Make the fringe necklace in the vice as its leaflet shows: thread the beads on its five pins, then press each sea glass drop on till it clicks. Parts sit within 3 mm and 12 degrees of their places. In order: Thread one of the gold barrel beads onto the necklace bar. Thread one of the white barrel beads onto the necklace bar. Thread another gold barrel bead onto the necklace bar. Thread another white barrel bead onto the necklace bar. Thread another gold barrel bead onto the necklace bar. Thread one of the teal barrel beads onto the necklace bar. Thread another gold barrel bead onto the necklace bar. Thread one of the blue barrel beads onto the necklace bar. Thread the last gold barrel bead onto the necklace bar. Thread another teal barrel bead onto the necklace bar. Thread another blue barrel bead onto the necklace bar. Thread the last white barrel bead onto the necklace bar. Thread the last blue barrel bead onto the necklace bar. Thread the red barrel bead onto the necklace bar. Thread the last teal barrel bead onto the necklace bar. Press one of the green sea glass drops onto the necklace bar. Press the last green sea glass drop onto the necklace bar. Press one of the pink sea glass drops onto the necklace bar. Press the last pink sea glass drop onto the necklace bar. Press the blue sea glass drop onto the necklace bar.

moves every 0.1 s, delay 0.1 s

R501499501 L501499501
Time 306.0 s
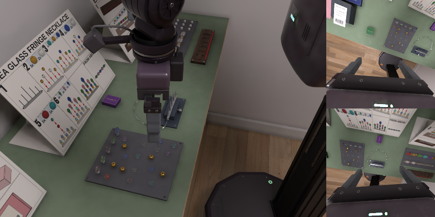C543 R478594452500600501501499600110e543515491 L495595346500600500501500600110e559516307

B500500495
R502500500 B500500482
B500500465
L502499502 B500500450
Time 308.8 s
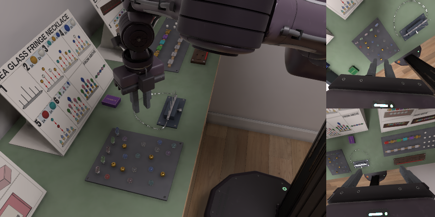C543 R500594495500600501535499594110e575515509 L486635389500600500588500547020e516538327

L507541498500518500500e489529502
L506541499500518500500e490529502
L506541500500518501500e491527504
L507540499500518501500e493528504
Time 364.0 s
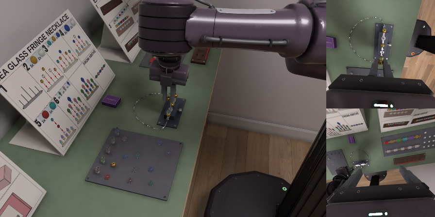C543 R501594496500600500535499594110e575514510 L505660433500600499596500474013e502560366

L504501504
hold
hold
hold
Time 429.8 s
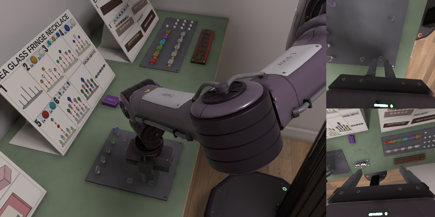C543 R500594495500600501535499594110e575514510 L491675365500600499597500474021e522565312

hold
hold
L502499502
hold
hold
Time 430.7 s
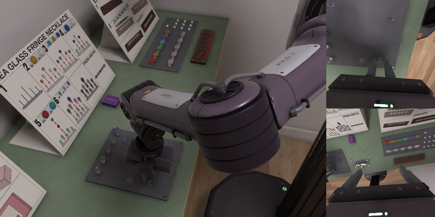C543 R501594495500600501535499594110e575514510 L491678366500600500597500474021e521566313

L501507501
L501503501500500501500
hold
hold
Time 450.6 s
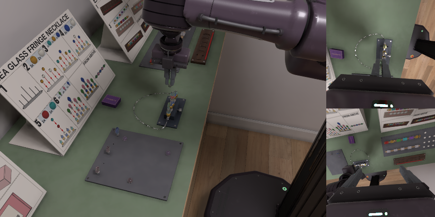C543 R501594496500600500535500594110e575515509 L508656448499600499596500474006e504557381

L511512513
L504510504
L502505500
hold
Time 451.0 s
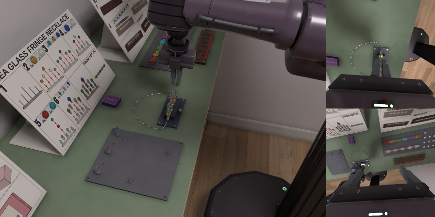C543 R501594496500600501535499594110e575515509 L511660452499600500597501474006e505560386

hold
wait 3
L500500498
L499500497
hold
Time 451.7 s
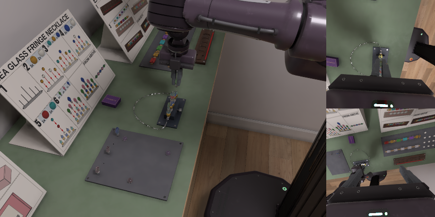C543 R501594496500600500535500594110e575515509 L510660452499600500596501474006e505560385

L501499499
hold
hold
L501503499
L501507499
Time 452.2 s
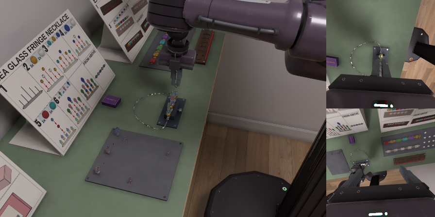C543 R501594496500600500535500594110e575515509 L510661452499600500596501474006e505560385

L500508499500500499500
L500506499
L501506499
L501507499
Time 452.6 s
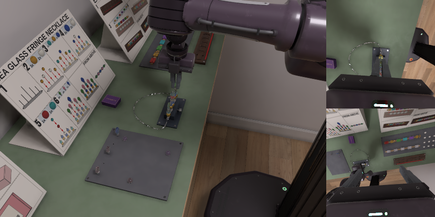C543 R501594496500600500535499594110e575515509 L510664452500600500597499474006e505563386

L501507499
L501507499
L501508499
hold
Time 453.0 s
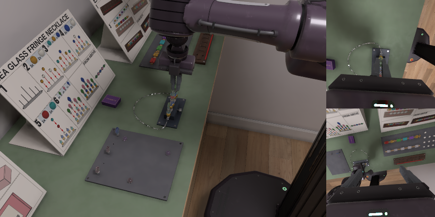C543 R501594495500600501535499594110e575514509 L510666452500600500596500474006e505564386

L501505498
L501501498
L501498498
L501496498
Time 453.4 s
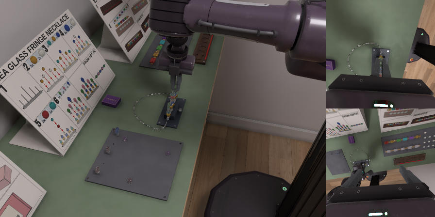C543 R500594496500600500535499594110e575515509 L510666452500600500596500474006e505564386

hold
hold
L501497499500500500515
L501499499
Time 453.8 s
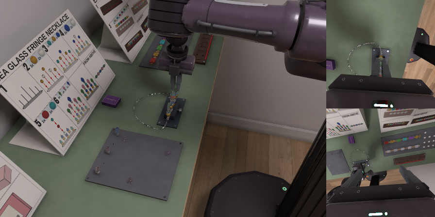C543 R501594496500600500535499594110e575514509 L510666452500600500596500474006e505564386

hold
hold
hold
hold
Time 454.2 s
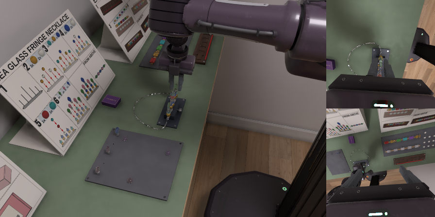C543 R501594496500600500535500594110e575514509 L510666452500600500596500474021e505564386

hold
hold
L501492498
L500483498e499488498
L497470495
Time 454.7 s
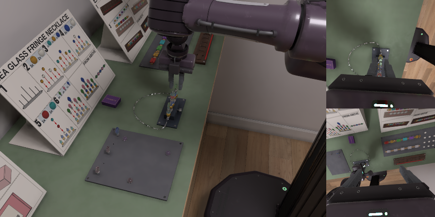C543 R501594496500600500535499594110e575514509 L510662452500600500596500474021e505561385

L493462490
L483467478
L473478466
L467491460
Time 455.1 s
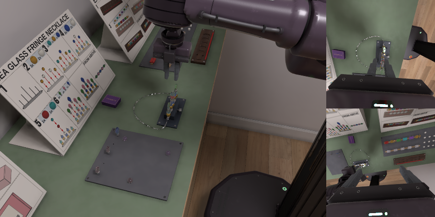C543 R501594496500600500535500594110e575514510 L503649443500600500596500474021e503553374

L466501459e498495466
L466507459e499499468
L467510460e500503472
L467514461e501504476
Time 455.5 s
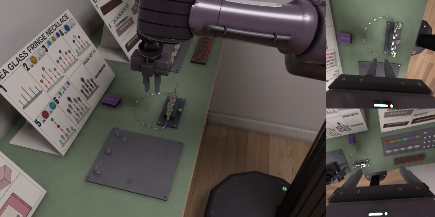C543 R500594495500600501535499594110e575514509 L487651425501600500596499474021e502552359

L468516461
L468517461
L469519461
L469520463
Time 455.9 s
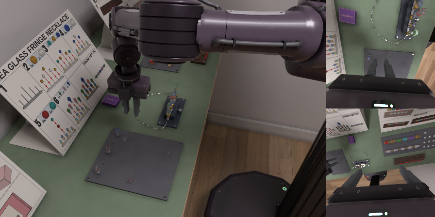C543 R501594495500600501535499594110e575515509 L472659408501600500596499474021e503556350

L471521465e500509494
L475519469
L480517475
L487513484500499501500
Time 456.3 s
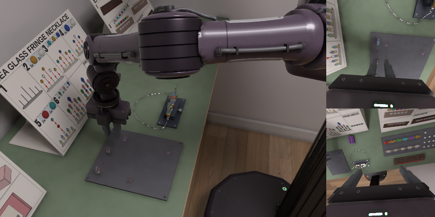C543 R500594495500600501535499594110e575514509 L460668395501600500596499474021e503560347

L493508491
L497503496
hold
hold
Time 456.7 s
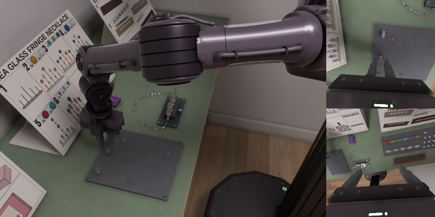C543 R501594495500600501535499594110e575514509 L458671392500600500597500474021e503561347

hold
hold
L502499501
L503499502
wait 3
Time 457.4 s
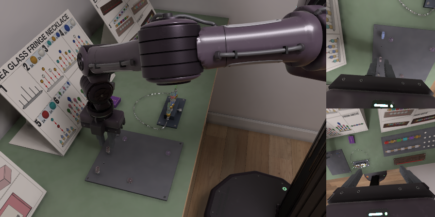C543 R500594495500600501535499594110e575514509 L458671393500600500597500474021e503561347

L501509499
L501518499500501500500
L501517499
L501509500
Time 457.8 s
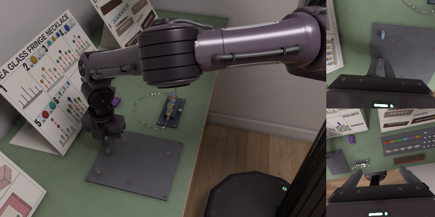C543 R500594495500600501535499594110e575514509 L458677392500600500596500474021e503565349

L501503500
hold
hold
L501499500500500500479
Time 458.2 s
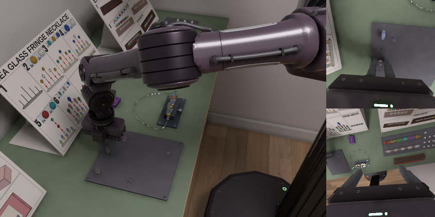C543 R501594495500600501535499594110e575514509 L458678392500600500596500474021e503565349

L501499500
hold
hold
hold
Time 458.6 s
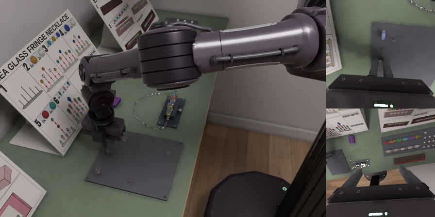C543 R500594495500600501535499594110e575514509 L458678393500600500596500474006e503565349

hold
L502498500
L502493500
L502485500
L505473503
